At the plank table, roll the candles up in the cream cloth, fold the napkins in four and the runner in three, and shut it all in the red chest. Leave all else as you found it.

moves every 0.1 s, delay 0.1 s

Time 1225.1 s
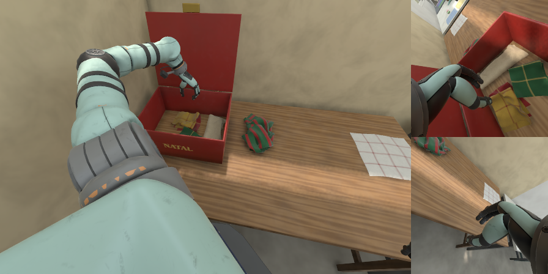C550 R615621256500600500555500584039t512513604i518565605m503565605e602586163 L482610406477597504403476509037t513486604i518435605m504436605e433546349 E554549

R510499513500503499500 L538487472499494496500
R511499513500503500500 L539493470500493496500
R511498513501503500500 L540496469500494496500
R511498513501503500500 L540496469499494495500
R511498513500503499500 L540496470499494495500
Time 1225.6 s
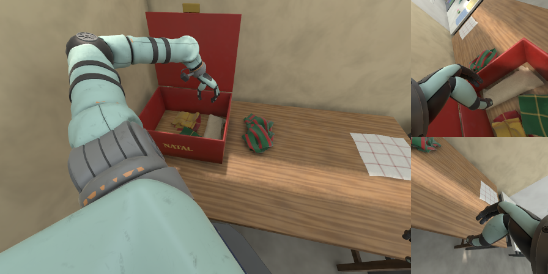C550 R621621265500600500559500580039t512513604i518565605m503565605e604587172 L504606390482598500402482497039t513487604i518435605m504435605e434540348 E554549

R510499513500503499500 L541497470500494495500
R511498513501504500500 L541498471500494495500
R511498513501503500500 L542499472500494496500
R511499513500503500500 L543500474500494496500
R511499513500503500500 L544501477501494497500
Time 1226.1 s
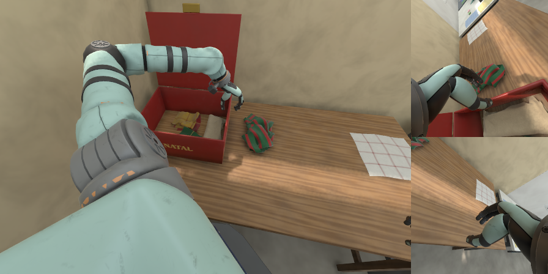C550 R628621273500600500564500577039t512513604i518565605m503565605e605587181 L527606375489599499402489486039t513487604i518435605m504435605e440548352 E554549

R510498513500503499500 L545503479501494498500
R510498513501503499500 L546504480501493498500
R511499513501503500500 L545505481501493498500
R511498513500503500500 L545505482501493498500
R510498513500503499500 L545505482501493498500
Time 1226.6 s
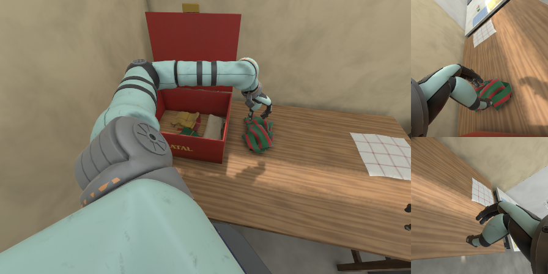C550 R634621281499600500569501573039t512513604i518565605m503565605e606586191 L553610365492600499404492473039t513487604i518435605m504435605e460562357 E554549

R510498513501503499500 L545505482501493498500
R511498513501503499500 L545506482501494498500
R511498513500503500500 L546506482501494498500
R511498513500504500500 L545506482501493498500
R510498513 L545506482501493498500
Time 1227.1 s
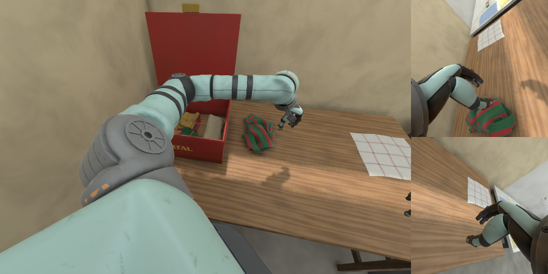C550 R640621289499600500573501568039t512513604i518565605m503565605e605584201 L579613355495600499408495461039t513487604i518435605m504435605e485571354 E554549

R510498513501503499500 L545506482501493498500
R510498513501504499500 L545506482501493498500
R510498513500503500500 L544506483501493498500
R510498513500503500500 L544507483501493499500
R510498513500503499500 L544507482501494499500
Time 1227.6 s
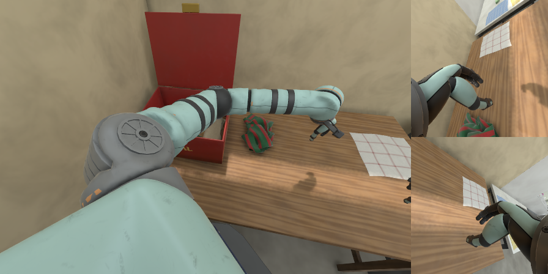C550 R646621297499600500577501564039t512513604i518565605m503565605e604580211 L604617346497600499414497449039t513487604i518435605m504435605e511574342 E554549

R510498514500503499500 L544507482501494498500
R509498513501503499500 L542506484501493498500
R507498510501502499500 L533505487501494498500
R504498506 L522503490
R501497503500501500500 L509501495500498499500
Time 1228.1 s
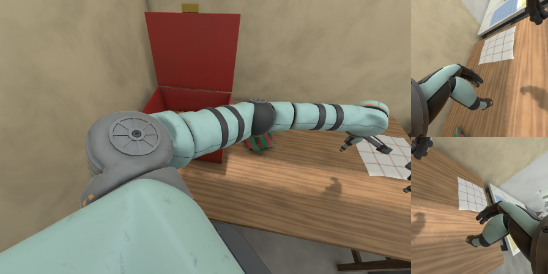C550 R651621303500600500580500561039t512513604i518565605m503565605e601576221 L625620338499600500420499441039t513487604i518435605m504435605e531570323 E554549

L500500499500499499500
hold
R498498499500500499500
L498499500
hold
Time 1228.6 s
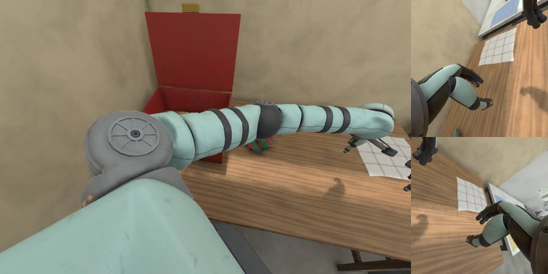C550 R652621303500600500580500560039t512513604i518565605m503565605e601575222 L626621338500600500420500440039t513487604i518435605m504435605e532570322 E554549

hold
hold
L497498499
R498498499 L496499500
hold
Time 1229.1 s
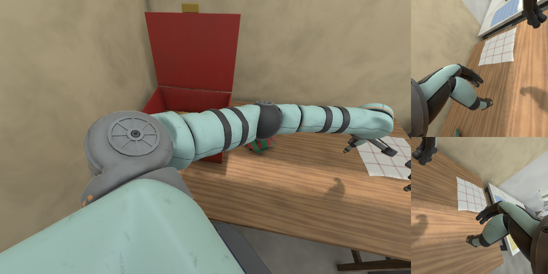C550 R652621303500600500580500560039t512513604i518565605m503565605e601575222 L625621338500600500420500440039t513487604i518435605m504435605e532570323 E554549

hold
L498498499
hold
E494499
E473498
E441497
E408495
E382494
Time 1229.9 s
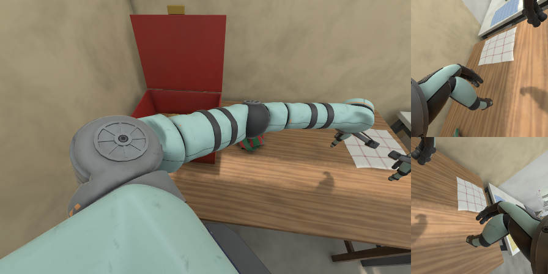C550 R639621325500600500570500571039t512513604i518565605m503565605e601575237 L608621356500600500430500428039t513487604i518435605m504435605e517571327 E546548

E368493
E369493
E385494
R499498498 E414495
E450497
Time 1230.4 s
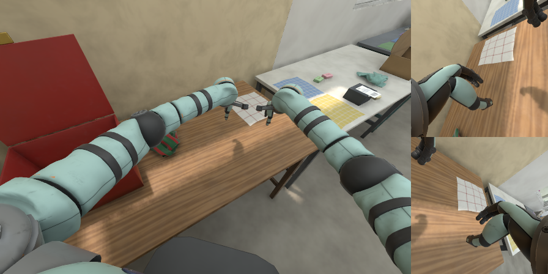C549 R549621391500600500510500599039t512513604i518565605m503565605e575576298 L506622395500600500490500400039t513487604i518435605m504435605e454571316 E507546

hold
hold
hold
hold
hold
hold
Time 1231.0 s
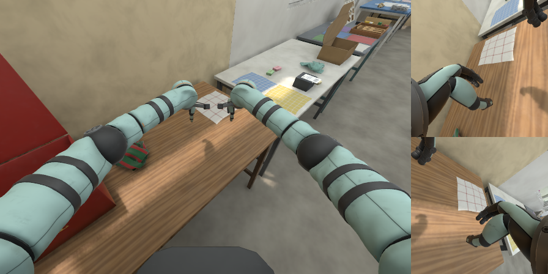C548 R530622395500600500498500600039t512513604i518565605m503565605e567576306 L486622394500600500502500400039t513487604i518435605m504435605e444571309 E500546

hold
B501497502
B504491506
B507485510
B509479514
B512473518
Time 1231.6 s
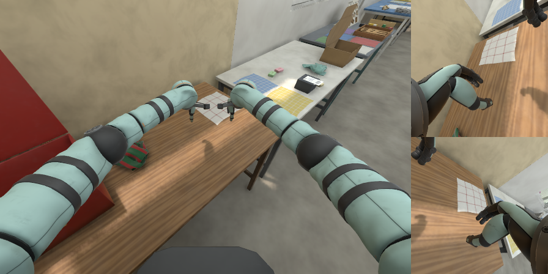C548 R530621396500600500498500600039t512513604i518565605m503565605e568576307 L487622395500600500502500400039t513487604i518435605m504435605e446571310 E500546

B515467521
B517463524
B519458528
B521454531
B523450533
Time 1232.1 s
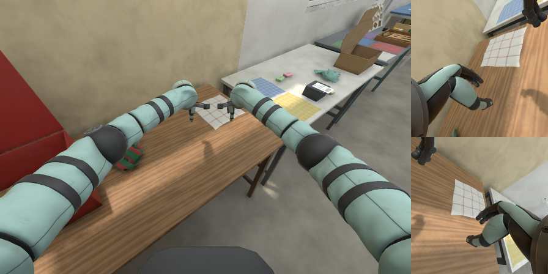C548 R530621396500600500498500600039t512513604i518565605m503565605e567576307 L486622394500600500502500400039t513487604i518435605m504435605e445571310 E500546

B525446535
B526443538
B527441540
B529438541
B530437541
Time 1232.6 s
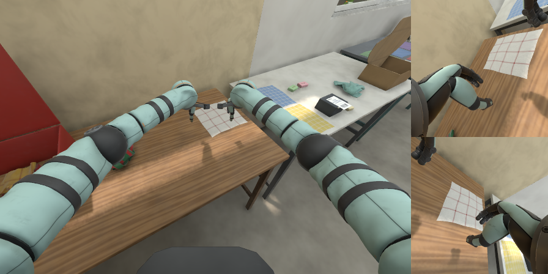C548 R530621396500600500498500600039t512513604i518565605m503565605e566576307 L486622395500600500502500400039t513487604i518435605m504435605e444571310 E500546

B530437542
B530436543
B530436542
B530437541
B529438541
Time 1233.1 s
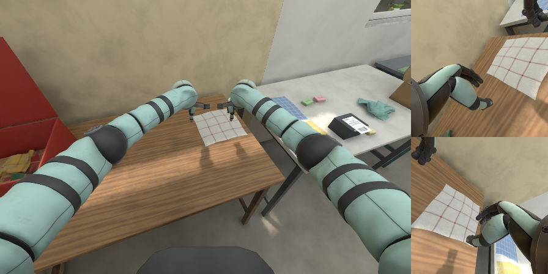C548 R529622395500600500498500600039t512513604i518565605m503565605e566576307 L486622394500600500502500400039t513487604i518435605m504435605e444571310 E500546

B528440540
B527443538
B525446536
B524449534
B522452532
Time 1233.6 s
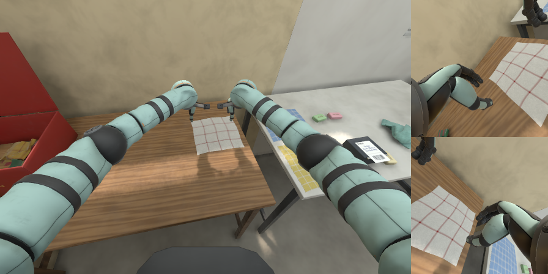C548 R529622395500600500498500600039t512513604i518565605m503565605e566576307 L486622394500600500502500400039t513487604i518435605m504435605e443571309 E500546

B520457529
B517462525
B515466522
B513472519
B510478515
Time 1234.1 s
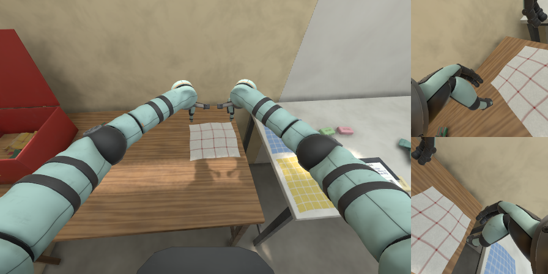C548 R529622395500600500498500600039t512513604i518565605m503565605e565576306 L486622394500600500502500400039t513487604i518435605m504435605e442571309 E500546

B507483511
B504489507
hold
hold
hold
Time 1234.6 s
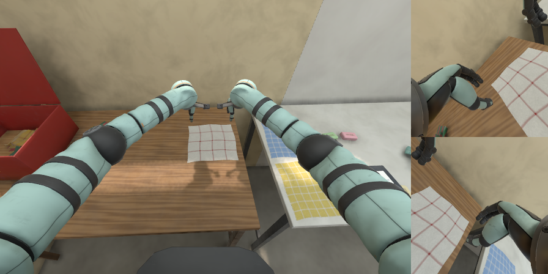C548 R529622395500600500498500600039t512513604i518565605m503565605e566576306 L486622394500600500502500400039t513487604i518435605m504435605e443571309 E500546

hold
hold
hold
hold
hold
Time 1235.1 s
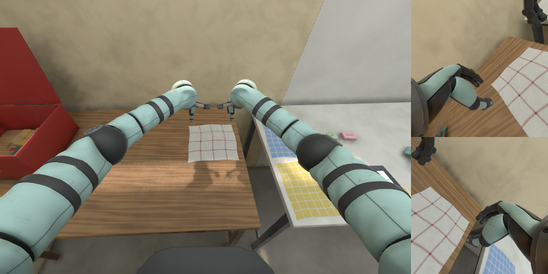C548 R529622395500600500498500600039t512513604i518565605m503565605e566576306 L486622394500600500502500400039t513487604i518435605m504435605e444571309 E500546

hold
hold
R500502498e496505500 L500502498e504507499
R500510498e494517500 L500510498e505519499
R500518499e494527500 L500518498e505529499
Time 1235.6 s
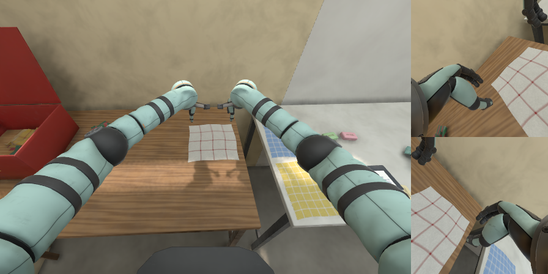C548 R529622395500600500498500600039t512513604i518565605m503565605e566578306 L486622394500600500502500400039t513487604i518435605m504435605e444573309 E500546

R500523499e494531500 L500524499e505533499
R500522499500500500500e495530501 L500523499500500500500e504531500
R500518499e497527502 L500518498e502528501
R500517498e498526502 L500516498e502528501
R500516498e498526502 L500516498e502528502
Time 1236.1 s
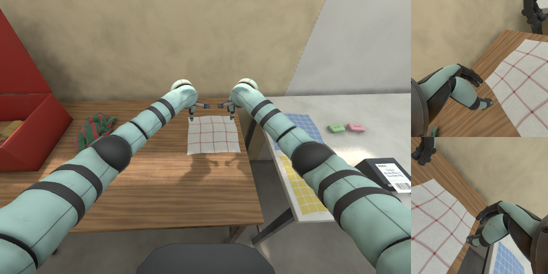C550 R530624391500600500498500600039t512513604i518565605m503565605e565583301 L486624390500600499502499400039t513487604i518435605m504435605e445580304 E500546

R500516498e497527502 L500516498e502529502
R500516498e496528502 L499516499e503530501
R499513499e495528502 L499513499e504530501
R500506499e494525502 L500506498e505527501
R500499498e494513501 L500499498e506515499
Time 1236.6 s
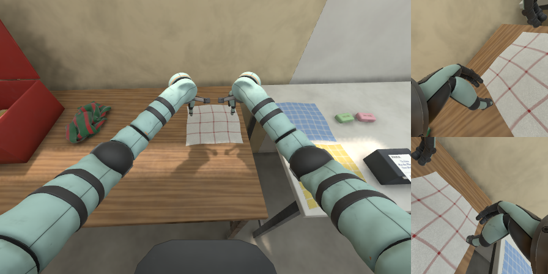C552 R530620386500600500498500600039t512513604i518565605m503565605e563587296 L486620385500600499502499400039t513487604i518435605m504435605e446585299 E500546

hold
hold
hold
hold
R501509501 L501509500
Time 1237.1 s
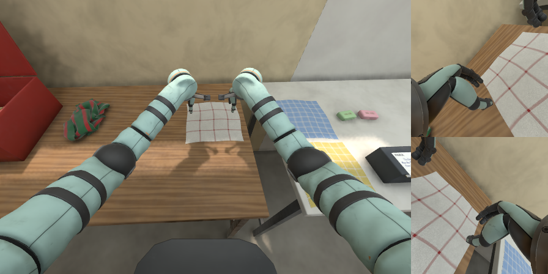C552 R530619386500600500498500600039t512513604i518565605m503565605e563588297 L486619384500600500502500400039t513487604i518435605m504435605e447585299 E500546

R503519501500499500500 L503519500
R504527501 L505526501501499500500
R504529502501499500500 L506530500
R503524502501499500500 L505524499501499500500
R502517500 L502516499
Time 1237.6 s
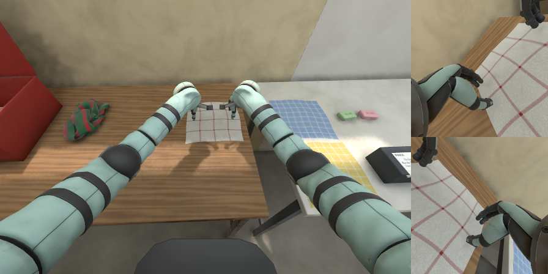C553 R531633387500600500496500600039t512513604i518565605m503565605e562589295 L489633385500600500504500400039t513487604i518435605m504435605e451586298 E500546

R501512499500499500500 L501512499
R500510498 L500510498
R500506498 L499507498
R500503499 L499504498
R499501499
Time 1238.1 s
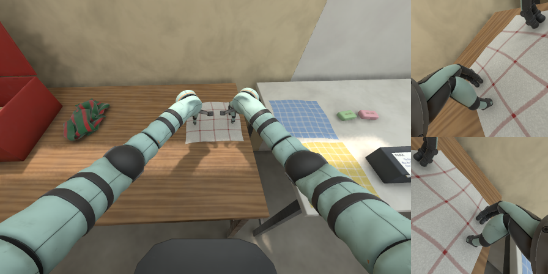C553 R532638387500600500495500600039t512513604i518565605m503565605e561589295 L489639385500600501504501400039t513487604i518435605m504435605e452586297 E500546

hold
R500498498
hold
R500499498
R500500498 L500500499
R500502498 L500502499
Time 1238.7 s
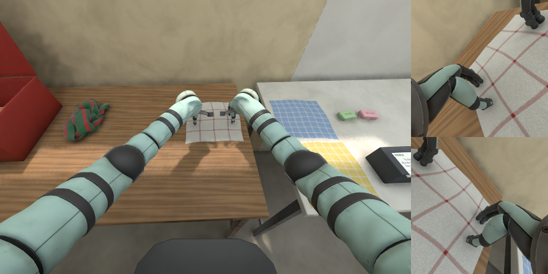C553 R532639387500600500495500600039t512513604i518565605m503565605e561590295 L489639386500600501504501400039t513487604i518435605m504435605e453586298 E500546

R500503498 L499503498
hold
R500503499
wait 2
Rt500505500i500495500m500495500 Lt500495500i500505500m500505500
hold
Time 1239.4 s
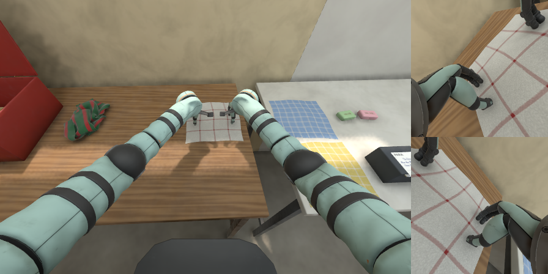C552 R532639388500600501495499600039t512514604i518565605m503566605e561589297 L489639386500600501504501400039t513486604i518435605m504435605e453585299 E500546

hold
Rt501505500i500496500m500495500 Lt500495500i500505500m500505500
Ri500496500m500495500 Li500505500
Ri500496500 Lm500504500
Rt501505500i500496500m500495500 Lt500496500i500505500m500505500
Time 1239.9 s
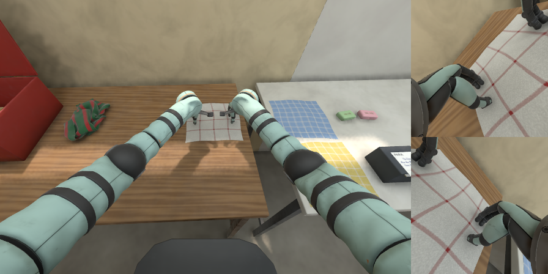C552 R532639388500600500495500600029t512517604i518559605m503558605e561589297 L489639387500600501504501400029t513483604i518441605m504442605e453585299 E500546

Ri500496500m500495500 Lt500496500i500505500
Rt501505500i500496500 L500502499t500495500i500505500m500505500
Rt500506500i500496500m500495500 Lt500495500i500505500m500505500
Ri500496500m500495500 L500503499t500495500i500505500m500505500
Rt501506500i500496500m500495500 Lt500495500i500505500m500505500
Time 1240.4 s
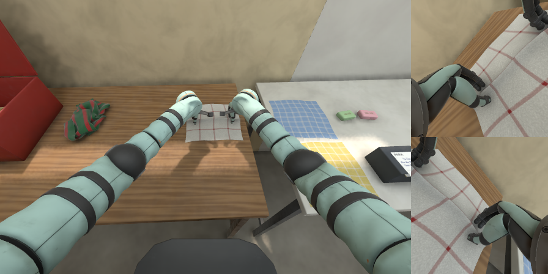C552 R532639388500600500495500600020t512519605i518553605m503551605e561589297 L489639386500600501504501400019t512480605i518448605m504449605e454585299 E500546

R501502500t501507500i500496500m500495500 L499503499t500494500i500505500m500505500
Rt501507500i500496500m500495500 Li500505500m500505500
R500503500t500507499i500495500m500495500 Lt500494500i500505500m500505500
Rt500508499i500495500m500495500 Lt501493500i500506500m500505500
Ri500495500m500495500 Lt501493500i500506499m500505500
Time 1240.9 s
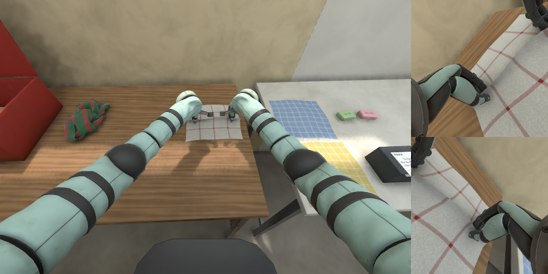C552 R531639388500600500495500600008t512525605i518547605m503544605e560589297 L489639386500600500504500400007t512475605i518455606m504456605e453585299 E500546

Rt501506500i500495500m500495500 Lt501492500i500506499m500505500
Rt501506500i500495499m500496500 L499503500t500492500m500505500
Rt501502500i500494499m500499500 Lt501495499i499500500m500501500
R501504499t501509497m501496498 Lt502483494i499508496m500506497
Rt502519493i499488495m501493497 L499503499t503472489i498515493m501509495
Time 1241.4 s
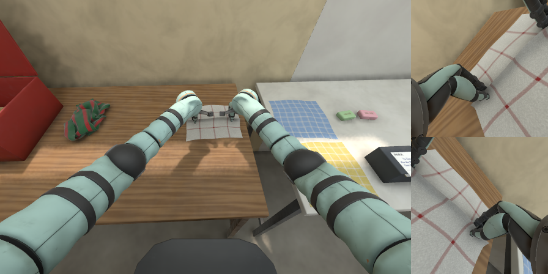C552 R531639388500600500495500600000t512528605i518542606m503540606e560589297 L489639386500600500504500400000t512472606i518460605m504460606e453585299 E500546

R501503499t504529488i498483492m501490495 Lt504466485i497519490m501511494
Rt504531486i497483491m501489494 Li497517491
Ri495485492
Ri497483491
Rt504531486
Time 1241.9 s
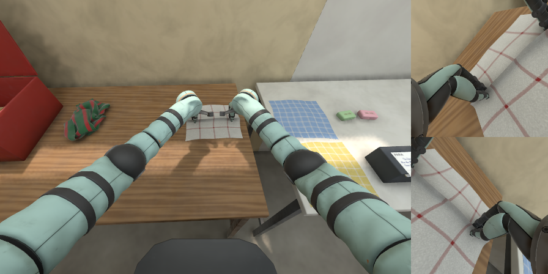C552 R531639388500600500495500600000t512529605i518540605m503539606e561589297 L489639386500600501504501400000t512471606i518461604m504460606e453585299 E500546

hold
hold
L499503499
R501504499
hold
R501503499
hold
L499504499
hold
L499503499
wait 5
R501499499 L499499499
R501495499 L499495499
R501491499 L500490499
